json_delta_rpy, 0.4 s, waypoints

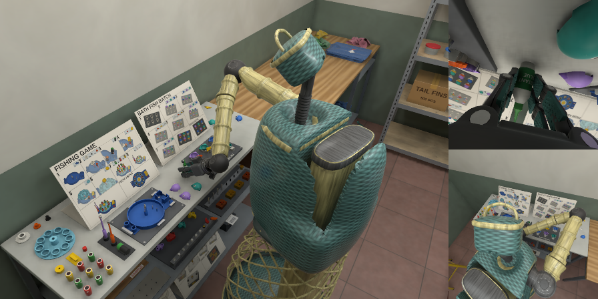R 512 175 44, 79 21 -57, -25 97 0, 29. Camera -512 903 1137, 57 -55 -61, -67 -74 3

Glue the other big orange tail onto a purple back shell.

{"arm": {"position": {"x": 0.2, "y": -0.1, "z": -1.1}, "grip": 0.50}}
